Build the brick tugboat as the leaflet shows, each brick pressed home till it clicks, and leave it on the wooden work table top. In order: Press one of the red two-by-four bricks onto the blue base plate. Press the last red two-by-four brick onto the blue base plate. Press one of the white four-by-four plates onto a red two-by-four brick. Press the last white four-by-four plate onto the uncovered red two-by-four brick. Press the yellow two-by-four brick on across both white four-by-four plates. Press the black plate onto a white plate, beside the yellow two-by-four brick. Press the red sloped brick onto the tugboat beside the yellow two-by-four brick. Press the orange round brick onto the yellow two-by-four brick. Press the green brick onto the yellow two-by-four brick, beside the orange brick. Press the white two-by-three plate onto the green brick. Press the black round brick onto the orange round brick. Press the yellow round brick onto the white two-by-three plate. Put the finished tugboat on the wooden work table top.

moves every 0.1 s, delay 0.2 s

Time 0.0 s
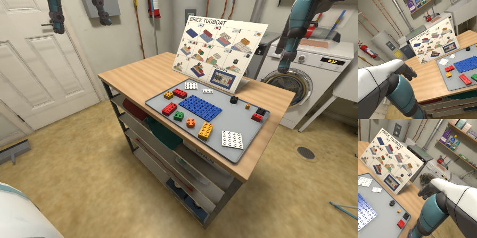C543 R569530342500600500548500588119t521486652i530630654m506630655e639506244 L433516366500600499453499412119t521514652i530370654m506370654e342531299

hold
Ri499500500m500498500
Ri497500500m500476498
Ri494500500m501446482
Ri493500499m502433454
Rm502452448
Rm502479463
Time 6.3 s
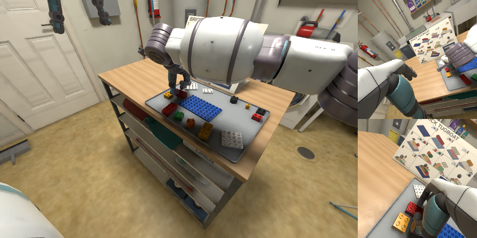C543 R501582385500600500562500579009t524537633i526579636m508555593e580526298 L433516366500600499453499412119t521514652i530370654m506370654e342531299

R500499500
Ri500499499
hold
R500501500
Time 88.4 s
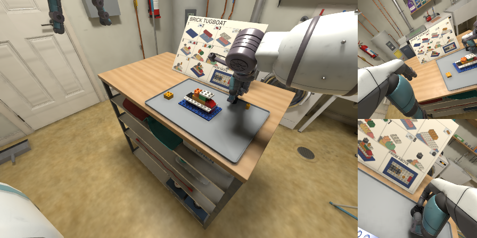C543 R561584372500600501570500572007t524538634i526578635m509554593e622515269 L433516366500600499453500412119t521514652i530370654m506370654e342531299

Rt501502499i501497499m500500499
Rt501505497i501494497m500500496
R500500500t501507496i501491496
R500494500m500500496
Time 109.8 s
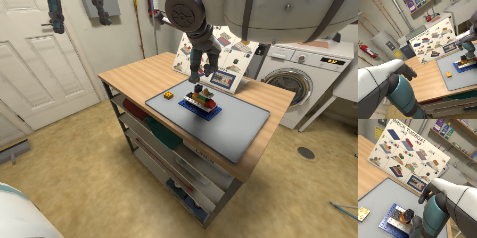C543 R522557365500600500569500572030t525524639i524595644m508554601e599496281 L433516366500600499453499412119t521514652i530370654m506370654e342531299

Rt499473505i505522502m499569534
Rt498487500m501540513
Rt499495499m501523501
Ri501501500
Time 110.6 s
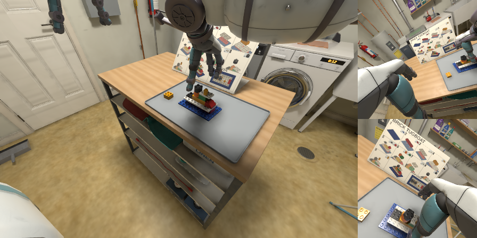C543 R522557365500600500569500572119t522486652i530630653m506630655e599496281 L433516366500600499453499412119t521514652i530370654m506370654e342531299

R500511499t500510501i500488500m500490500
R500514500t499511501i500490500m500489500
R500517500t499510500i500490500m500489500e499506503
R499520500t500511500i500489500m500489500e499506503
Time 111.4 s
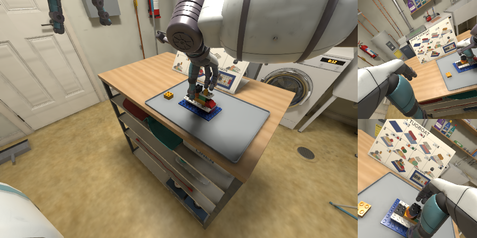C543 R522570365500600500569500572076t521509654i530605655m506606655e600502283 L433516366500600499453500412119t521514652i530370654m506370654e342531299

R500515500t500499500i500499500m500499500
R500512500t500504500i500497500m500499500
R500510500t500500499i500499500m500499500e500503501
R500507500t500500499m500499500e500500500
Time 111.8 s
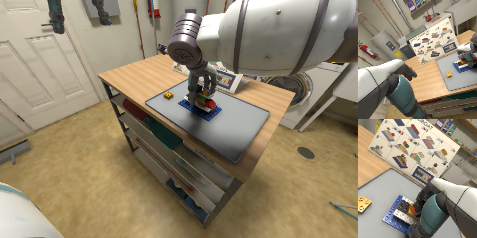C543 R522577365500600500569500572071t521511654i530602655m506604655e600507285 L433516366500600499453500412119t521514652i530370654m506370654e342531299

R500504500t500501500i500501500
hold
R500500500i500499500
Rt500504500i500496500m500496500
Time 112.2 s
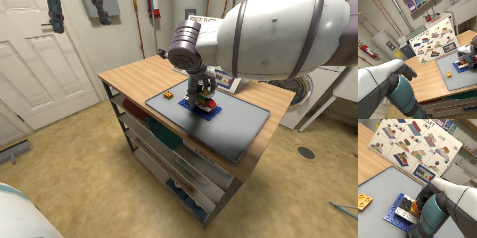C543 R522579365500600500569500572069t522513653i530602655m506603655e600506285 L433516366500600499453499412119t521514652i530370654m506370654e342530298

Rt500505500i500495500m500495500
Ri500495500m500495500
Rt500499500i500495500m500495500
Rt500499500i500501500m500495500
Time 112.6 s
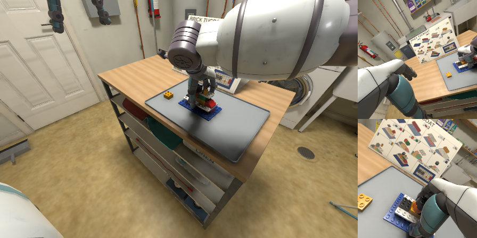C543 R522579365500600500569500572061t522516653i530598655m506598655e599506285 L433516366500600499453499412119t521514652i530370654m506370654e342530298

Rt500504500i500498500m500499500
Rt500510499i500496499m500500499
Rt501514499i500492499m500498499
Ri500493499
Rt501512499i500492499m500495499
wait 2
R501492500
R500483501500499500500
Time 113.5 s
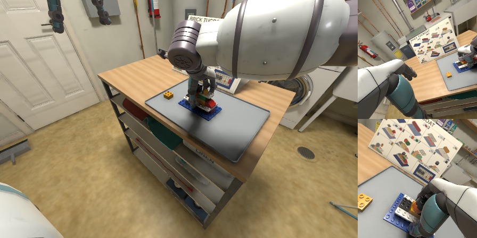C543 R521579365500600500569500572059t522518653i530597654m506597654e600507285 L433516366500600499453499412119t521514652i530370654m506370654e342530298

R496477503500494500500
R491477506500489500500
R485484512500485500500e497494500
R480493517500482500500e495499503
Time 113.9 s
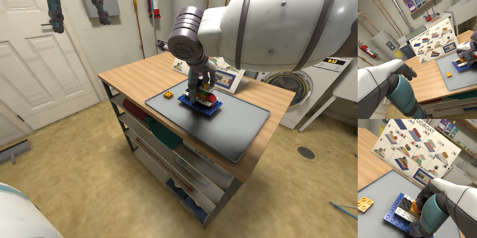C543 R520571366500600500563500578059t522518653i530597654m506597654e600503283 L433516366500600499453500412119t521514652i530370654m506370654e342530299

R478498519500481501500e493502505
R478500518500481501500
R478500518500481501500
R478500518501481500500
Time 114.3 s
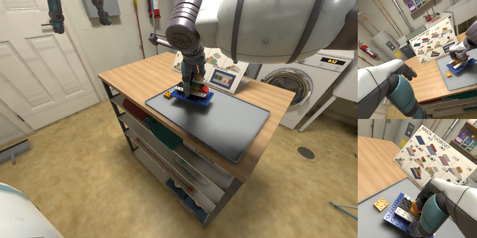C543 R512569373500600499543500590059t522518653i530597654m506597654e598503285 L433516366500600499453499412119t521514652i530370654m506370654e342530298

R478500519501481500500
R477500519501481501500e492508507
R477500519500480501500e491508507
R478500518500480501500e491510508
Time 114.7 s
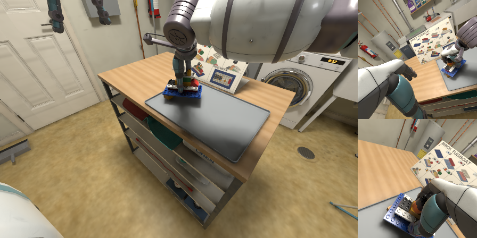C543 R501569382501600500512500599059t522518653i530597654m506597654e593508289 L433516366500600499453499412119t521514652i530370654m506370654e342531298

R478501518501481501500
R478499519501481501500
R478500519500481501500
R477500519500481501500
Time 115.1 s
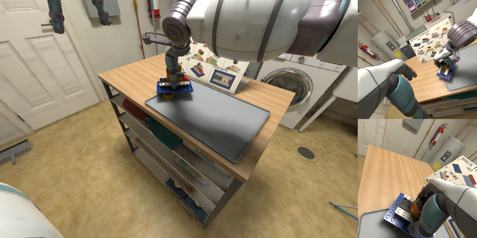C543 R493569389501600500486500599059t522518653i530597654m506597654e589511292 L433516366500600499453499412119t521514652i530370654m506370654e342531299

R478500518501481501500e481513511
R478500518501481501500
R478499519501481501500
R478501519500481500500
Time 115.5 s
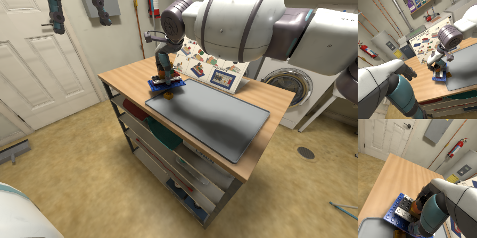C543 R482570398500600500455500589059t522518653i530597654m506597654e579519298 L433516366500600499453499412119t521514652i530370654m506370654e342531299

R478502518500481500500
R480506516501482500500
R486514512501486501500
R493521506501491500500e488516504
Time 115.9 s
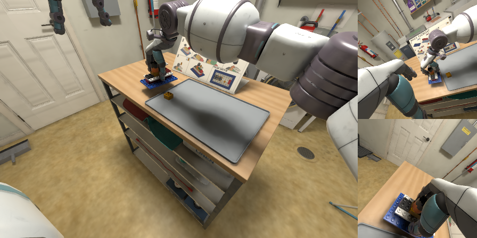C543 R473571405500600499432501573059t522518653i530597654m506597654e566528303 L433516366500600499453499412119t521514652i530370654m506370654e342531299

R498521502501495500500e497511502
R500515501
R501508500
R500505499
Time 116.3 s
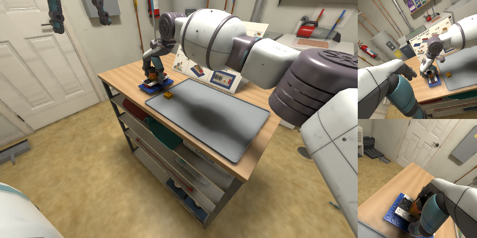C543 R471579407500600500425500566059t522518653i530597654m506597654e562533304 L433516366500600499453499412119t521514652i530370654m506370654e342530298

R500503499
R500502500
hold
hold
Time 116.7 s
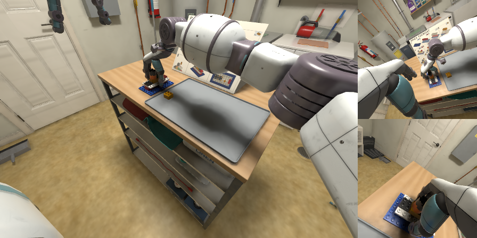C543 R471580407500600500425500566059t522518653i530597654m506597654e563534304 L433516366500600499453500412119t521514652i530370654m506370654e342530298

R500500500
hold
Rt500509499i500494499m500497499
Rt500503500i500498500m500499500
Rt500499500i500501500m500501500
hold
Rt500499500i500501500m500501500
Ri500501500m500501500
Rt500497500i500503500m500503500
Rt500493500i500507500m500507500
Rt500491500i500510500m500509500
Rt500492500i500509500m500509500
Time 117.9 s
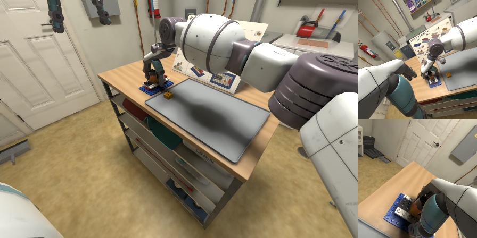C543 R471580407500600500425500567068t521513653i530601654m506602654e563534304 L433516366500600499453499412119t521514652i530370654m506370654e342530298

hold
hold
hold
hold
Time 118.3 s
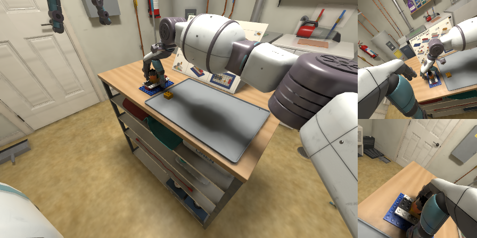C543 R471580407500600500425500567084t521505653i530610654m506610654e563534304 L433516366500600499453499412119t521514652i530370654m506370654e342530298

R500499500
R500493500
R500485500
R500475500e497482500
R500468500e497471499
R500460499e497468498
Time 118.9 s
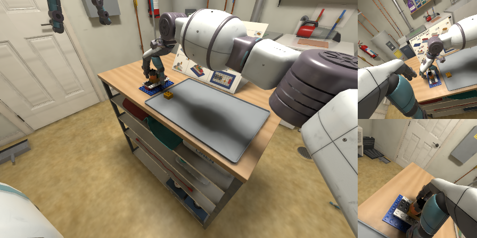C543 R471575407500600500425500567085t521505653i530610654m506610654e562530304 L433516366500600499453499412119t521514652i530370654m506370654e342531298

R500457497e496471498
R502455490
R504461481e515471492
R506469474e521467488 Le500500500
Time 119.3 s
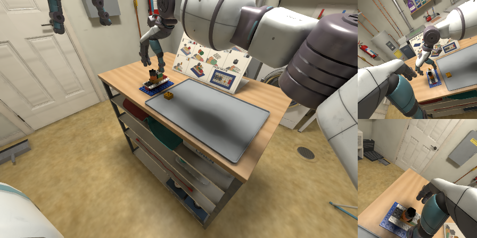C543 R471559406500600501425500566085t521505653i530610654m506610654e561521303 L433516366500600499453500412119t521514652i530370654m506370654e342531299

R505476472499500500500e522473488
R505482475e519481490
R504487480e516489492
R502493489
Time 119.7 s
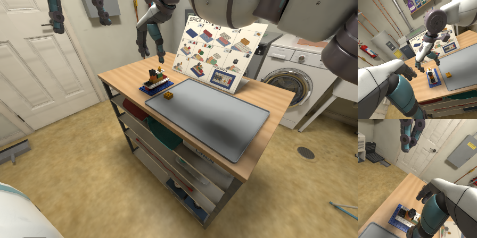C543 R473545394500600501425500567085t521505653i530610654m506611654e572506298 L433516366500600499453500412119t521514652i530370654m506370654e342531299

hold
hold
hold
hold
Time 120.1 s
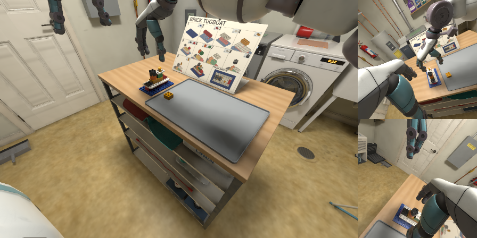C543 R474544391500600500425500567085t521505653i530610654m506611654e574505296 L433516366500600499453500412119t521514652i530370654m506370654e342531299

hold
hold
hold
hold
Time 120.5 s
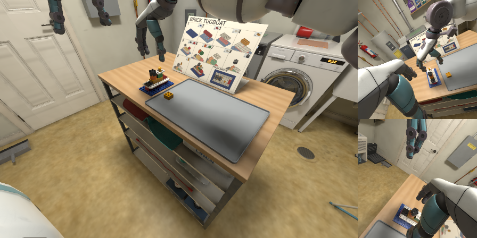C543 R474544392500600500425500567085t521505653i530610654m506611654e574505296 L433516366500600499453499412119t521514652i530370654m506370654e342531299

hold
hold
hold
hold
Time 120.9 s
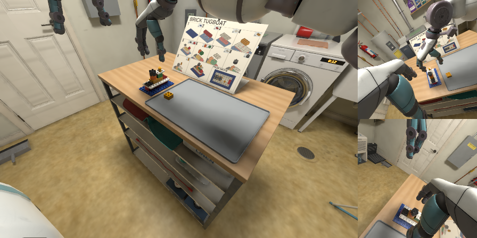C543 R474544392500600500425500567085t521505653i530610654m506611654e574505296 L433516366500600499453499412119t521514652i530370654m506370654e342531299

done
